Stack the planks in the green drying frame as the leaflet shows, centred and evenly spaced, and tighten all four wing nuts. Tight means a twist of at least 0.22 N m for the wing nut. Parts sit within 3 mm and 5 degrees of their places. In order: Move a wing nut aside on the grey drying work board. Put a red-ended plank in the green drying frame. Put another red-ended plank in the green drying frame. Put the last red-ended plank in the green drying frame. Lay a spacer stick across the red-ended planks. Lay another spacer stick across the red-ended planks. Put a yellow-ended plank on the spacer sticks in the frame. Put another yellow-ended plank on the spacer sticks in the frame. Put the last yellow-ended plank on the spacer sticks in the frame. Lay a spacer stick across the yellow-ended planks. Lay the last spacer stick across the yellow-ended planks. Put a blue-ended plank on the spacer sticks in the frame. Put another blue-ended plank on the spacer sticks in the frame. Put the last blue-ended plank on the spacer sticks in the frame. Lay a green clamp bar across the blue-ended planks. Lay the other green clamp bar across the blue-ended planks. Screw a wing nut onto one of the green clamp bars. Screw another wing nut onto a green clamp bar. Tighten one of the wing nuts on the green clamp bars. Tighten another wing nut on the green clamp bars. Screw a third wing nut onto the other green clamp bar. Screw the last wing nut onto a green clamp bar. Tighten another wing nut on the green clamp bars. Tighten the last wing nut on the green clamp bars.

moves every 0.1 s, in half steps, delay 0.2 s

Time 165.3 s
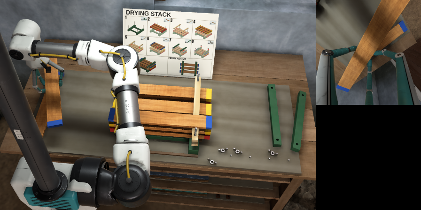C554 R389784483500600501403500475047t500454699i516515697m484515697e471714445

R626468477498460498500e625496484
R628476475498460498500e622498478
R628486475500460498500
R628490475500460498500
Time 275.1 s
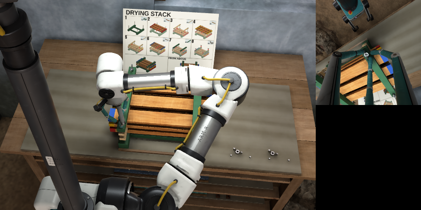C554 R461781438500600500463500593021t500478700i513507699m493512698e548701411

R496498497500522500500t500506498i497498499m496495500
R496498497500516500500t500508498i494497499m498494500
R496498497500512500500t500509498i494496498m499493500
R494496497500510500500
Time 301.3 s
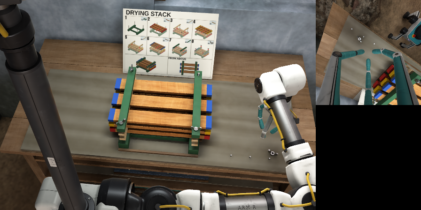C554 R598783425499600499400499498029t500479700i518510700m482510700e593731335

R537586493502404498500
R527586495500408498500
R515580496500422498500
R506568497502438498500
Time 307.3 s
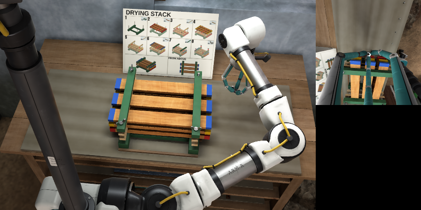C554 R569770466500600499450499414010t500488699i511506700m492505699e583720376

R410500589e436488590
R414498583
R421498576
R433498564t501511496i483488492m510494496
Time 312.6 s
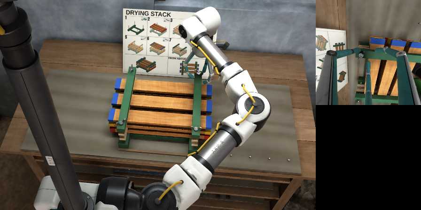C554 R541781489501600500450500414051t500466699i527515699m474516699e565720402

R455498488500498500500t500504499e496492503
R455498506t500505499e483498518
R460498525t500506499e472500531
R473498537
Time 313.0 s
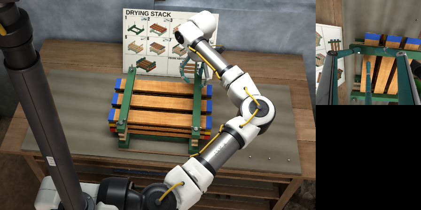C554 R535781485501600500451500413052t500466700i527515699m473516699e568720399

R488498543500496500500
R509498541500496500500
R531498528t500496501
R543498514t500494501
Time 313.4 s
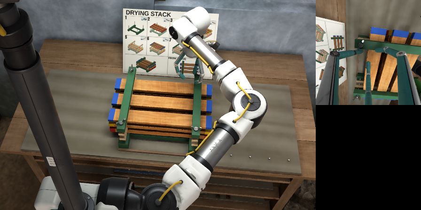C554 R532781491500600499452500413046t500475698i527515699m473516699e563719405

R545498492t500493501
R538498475500498500500t500494501
R523498461t500495501
R506498454
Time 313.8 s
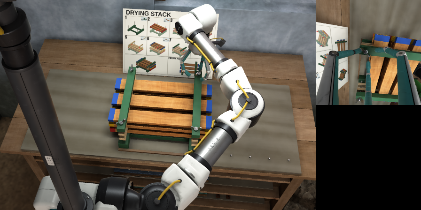C554 R538781494500600500452500412049t500469699i527515699m473516699e562720406

R486498456e524498475
R469498464500498500500t500503499
R456496480t500505499
R452498500t500506499
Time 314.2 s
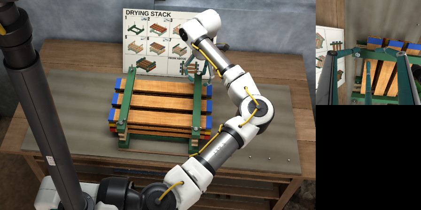C554 R540781487500600500453500412053t500463700i527515699m473516699e567721400

R455496518500498500500t500506499
R465496534t500506499
R482496542
R498498544500496500500
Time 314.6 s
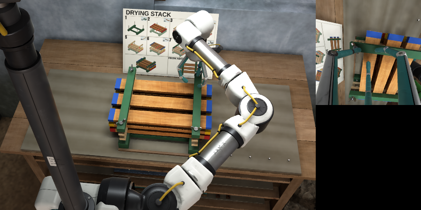C554 R534781487500600499453500412050t500468699i527515699m473516699e566720401

R524498533t500497501
R538498519t500494501
R544498500502498500500t500493502
R543500481t500493501
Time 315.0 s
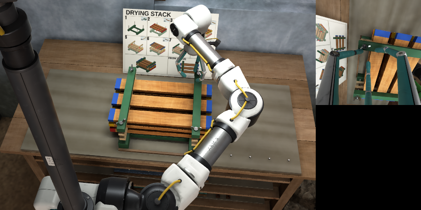C554 R534781494500600499455499411046t500474698i527515699m473516699e561720406

R529498465t500495501e530500472
R514498455500498500500t500497500e533496464
R492496455e526500473
R475498458t500502500e519502480
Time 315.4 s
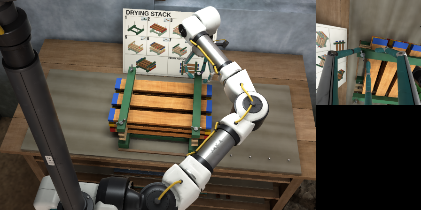C554 R541781491500600500456500410052t500465700i527515699m473516699e564721403

R461498475t500504500
R453498492500498500500t500506500
R454498512t500507499
R460498529t500506499
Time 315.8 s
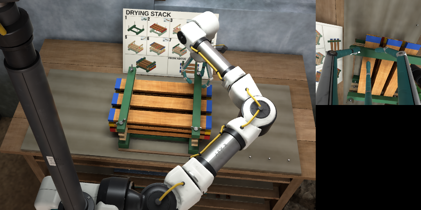C554 R538782485500600500456500410053t500464700i527515699m473516699e569720399

R475498539t500505499
R490498545500496500500
R515498538
R533498527t500495501
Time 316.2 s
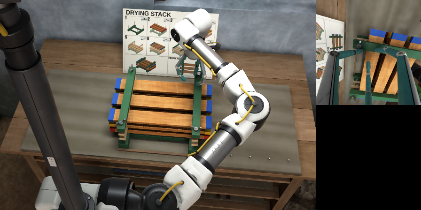C554 R532782489500600500457500410046t500474699i527515699m473516699e564720403

R542498506500498500500t500494501
R544498488t500493501
R534498470500498500500t500494501
R522498458t500496500e533500466
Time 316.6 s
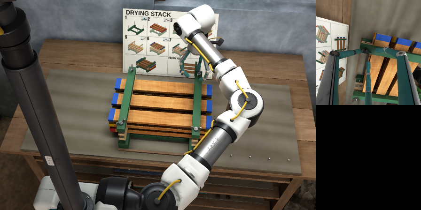C554 R537782494500600499458499409048t500472699i527515699m473516699e561720406

R500498454
R481498457500498500500
R464498469t500503500
R456498484500498500500t500505500
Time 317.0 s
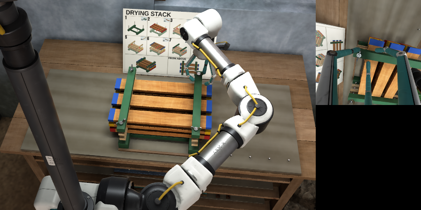C554 R541782488500600500459500409053t500463700i527515699m473516699e567721400

R453498506t500506499
R457498523500498500500t500506499
R469498536t500505499
R482496544500496500500t500503500
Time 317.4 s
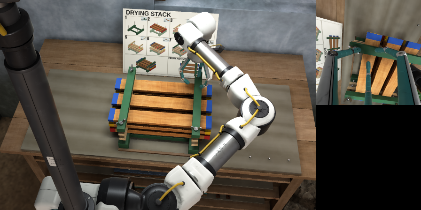C554 R535782485501600500459500409051t500467700i527515699m473516699e568721400

R505498541
R526498534t500496501
R541498513502498500500t500493501e500498502
R545498496502498500500t500492502
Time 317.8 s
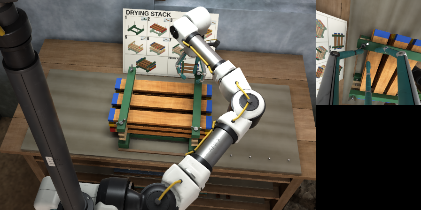C554 R533782492501600499461499408045t500475698i527515699m473516699e562721405

R540498475t500493501
R531498466500498500500t500494501
R518498470
R509494481
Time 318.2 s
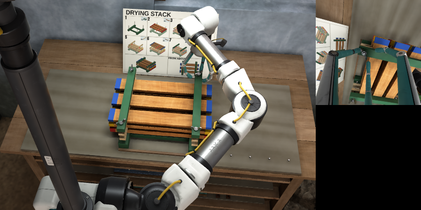C554 R540782492500600500462500407051t500467700i527515699m473516699e563720404

R501482490t500504499
R494468499t500505499
R489468519t500505499
R487476535t500505500
